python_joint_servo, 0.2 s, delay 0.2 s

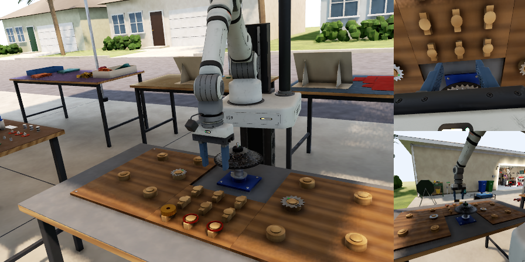R joints -6 43 93 1 44 16, 640 63 119, 0 1 -100, -19 -98 -1, 57. Torso joints 578. Base. Camera 1446 383 514, -86 -40 -32, -39 92 -9
arm.servo_j([-0.105, 0.755, 1.625, 0.011, 0.766, 0.287])
arm.gripper.move(0.057)
torso.move(0.578)
base.move(0.000, 0.000, 0.000)

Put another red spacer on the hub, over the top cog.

arm.servo_j([-0.066, 0.992, 1.240, 0.008, 0.906, 0.260])
